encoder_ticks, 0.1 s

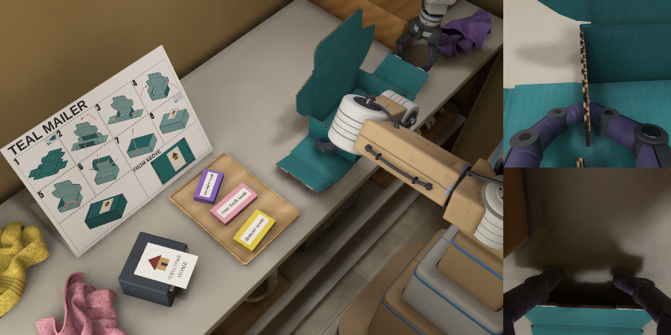R joints 97 28 -121 73 -58 16 -44, 474 -281 22, 3 11 -99, -100 -3 -3, 49, tips 0 -33 146, 0 32 146. L joints 87 2 -122 96 -62 -54 -83, 486 104 16, 73 0 -68, 3 -100 3, 0, tips 0 6 145, 0 -7 146. Torso joints 536. Base. Camera 6 889 1150, 39 -43 -81, -73 -69 1
3148,2371,672,2876,1386,2232,1547,49,0,-33,146,0,32,146,3038,2076,657,3142,1347,1434,1102,0,0,6,145,0,-7,146,536,0,0,2048

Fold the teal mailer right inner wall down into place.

3115,2396,708,2857,1436,2287,1523,49,0,-33,146,0,33,146,3022,2067,639,3128,1366,1412,1097,0,0,-17,132,0,26,123,536,0,0,2048
